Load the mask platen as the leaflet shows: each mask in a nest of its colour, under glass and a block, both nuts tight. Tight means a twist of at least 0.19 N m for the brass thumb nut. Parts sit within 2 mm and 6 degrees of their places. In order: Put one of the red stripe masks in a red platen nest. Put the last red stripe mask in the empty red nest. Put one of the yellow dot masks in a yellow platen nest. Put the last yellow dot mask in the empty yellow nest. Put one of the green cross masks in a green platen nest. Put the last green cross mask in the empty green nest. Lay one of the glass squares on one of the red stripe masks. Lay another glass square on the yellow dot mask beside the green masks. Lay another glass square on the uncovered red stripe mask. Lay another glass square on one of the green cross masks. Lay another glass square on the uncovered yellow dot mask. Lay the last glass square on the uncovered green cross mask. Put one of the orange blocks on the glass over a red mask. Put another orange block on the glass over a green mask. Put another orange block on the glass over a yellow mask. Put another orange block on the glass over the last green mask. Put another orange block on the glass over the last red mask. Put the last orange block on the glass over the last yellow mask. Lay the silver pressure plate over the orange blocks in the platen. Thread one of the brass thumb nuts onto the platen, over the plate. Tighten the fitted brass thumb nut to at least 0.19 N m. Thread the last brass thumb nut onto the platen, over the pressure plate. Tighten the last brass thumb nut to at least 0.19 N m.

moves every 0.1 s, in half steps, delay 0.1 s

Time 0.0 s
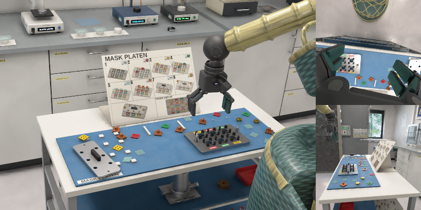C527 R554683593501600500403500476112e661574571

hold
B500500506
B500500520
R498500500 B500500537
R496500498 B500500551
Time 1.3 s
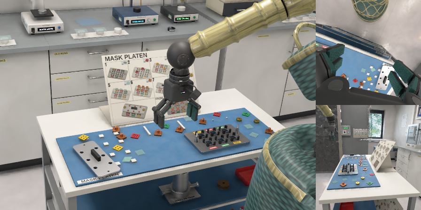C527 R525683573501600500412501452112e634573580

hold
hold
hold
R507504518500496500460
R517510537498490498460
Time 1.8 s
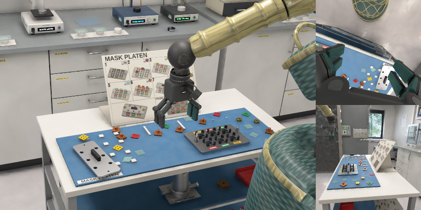C527 R526684573501600500412500452112e634574580

R528514558494476496460
R535518574490464495460e535550580
R542522587489454491474e534562590
R545526595489448489500e532566586
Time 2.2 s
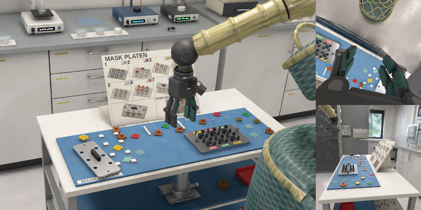C527 R532687587505600495424500435057e642584596

R545526597491446487500e525564574
R547526599493446484500e520560563
R547526599495446484500e513554551
R547526599495446484500e511548543
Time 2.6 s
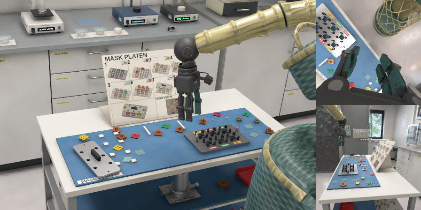C527 R541692606515598492452500412054e646594608

R545526599497444484500e506542536
R547526601499444482500e504536530
R547526599501446482500e504532526
R545526599503446484500e505528522
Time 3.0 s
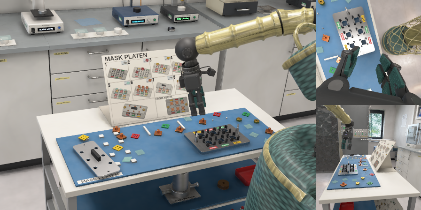C527 R552699631531595498496499400054e649606619

R545528599505444484500e507524518
R545528601507444483500e509522515
R543528601509446483500e515520515
R545530599511446485500e521518513
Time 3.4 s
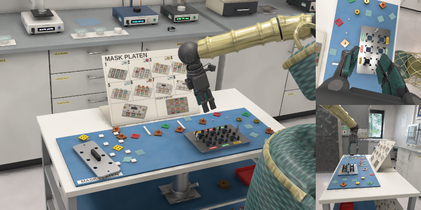C527 R561704650538592512532499405054e651611622

R545532599511444485500e527516510
R543532599513444487500e531516510
R541534599515444487500e539518511
R540536593515446489500e543520511
